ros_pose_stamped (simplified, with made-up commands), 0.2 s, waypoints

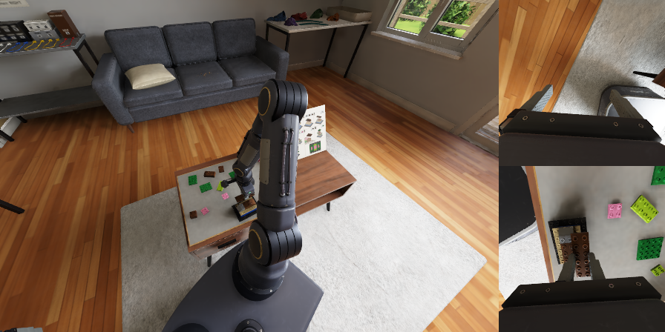R 313 -351 527, 1 0 -100, 93 -36 1, 24. L 421 437 597, 0 0 -100, 0 -100 0, 110. Base. Head -49 50. Camera 23 -57 1244, 42 -48 -77, -75 -66 0
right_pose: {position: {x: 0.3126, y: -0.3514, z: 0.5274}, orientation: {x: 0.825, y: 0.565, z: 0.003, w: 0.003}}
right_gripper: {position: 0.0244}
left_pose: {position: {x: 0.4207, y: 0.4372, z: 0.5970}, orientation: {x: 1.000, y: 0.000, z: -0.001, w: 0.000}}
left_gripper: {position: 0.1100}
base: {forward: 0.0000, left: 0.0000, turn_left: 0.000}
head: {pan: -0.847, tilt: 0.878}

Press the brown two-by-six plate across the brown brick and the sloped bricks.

right_pose: {position: {x: 0.2895, y: -0.3355, z: 0.5210}, orientation: {x: 0.822, y: 0.570, z: 0.002, w: 0.002}}
right_gripper: {position: 0.0003}
left_pose: {position: {x: 0.4209, y: 0.4373, z: 0.5969}, orientation: {x: 1.000, y: 0.000, z: -0.001, w: 0.001}}
base: {forward: 0.0001, left: 0.0001, turn_left: 0.000}
